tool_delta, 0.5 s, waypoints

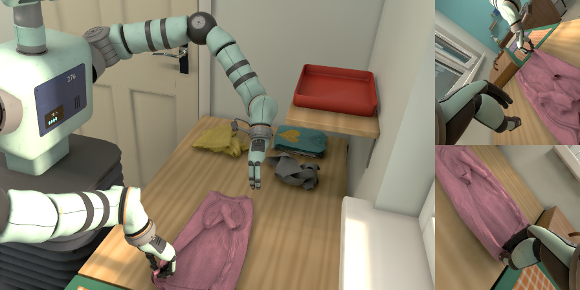R -122 681 565, -23 97 4, 96 23 -16, 0, tips 14 37 102, 17 48 105, 4 47 104. L 116 590 787, 8 98 -16, 16 14 98, 28, tips 12 -19 105, 17 -59 105, 3 -59 105. Base. Camera 723, 1 52 86, 100 -2 0

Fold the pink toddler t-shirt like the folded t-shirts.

R496533488527501500500t501512495i499490496m500495499 L500500500500500500501t500500500i500500500m500500500 B500500500
